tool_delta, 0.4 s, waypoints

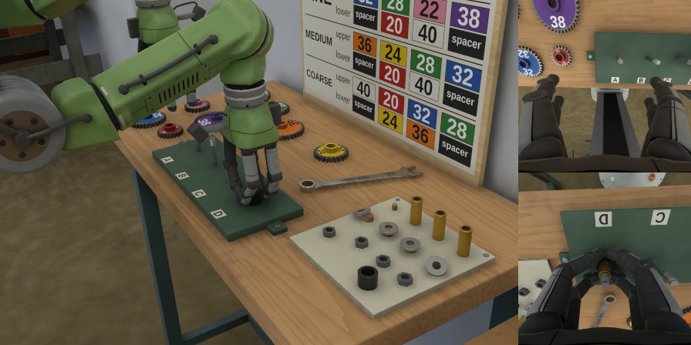R -38 432 750, 0 100 0, -47 0 88, 0, tips 19 -6 147, 18 7 147, -18 6 146, -18 -7 146. L -190 329 960, 0 100 0, 48 0 -88, 126, tips 18 74 147, 18 -74 147, -18 -74 147, -18 74 147. Base. Camera 466, -3 47 88, 100 7 0

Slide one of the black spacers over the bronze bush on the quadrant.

R496497464500500499526t500485500i500514500m500515500r500486500 L500500500 B500500500
